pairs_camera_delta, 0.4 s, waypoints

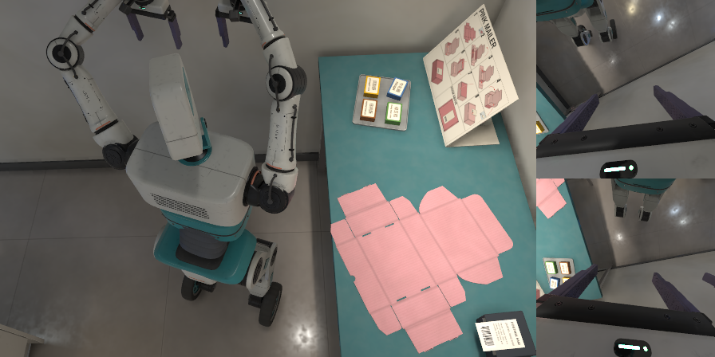R -62 -398 1398, 5 47 88, -95 -26 19, 128. L -353 -450 1504, 5 47 88, -95 -26 20, 128. Base. Camera 2329, -5 -47 -88

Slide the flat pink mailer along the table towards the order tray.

R: position x=-1 y=+1 z=-1 rotation rx=+0.2 ry=+0.1 rz=+0.0 | L: position x=+0 y=+1 z=-2 rotation rx=+0.2 ry=+0.1 rz=+0.0 | base forward=+5 left=+0 turn_left=-0.9
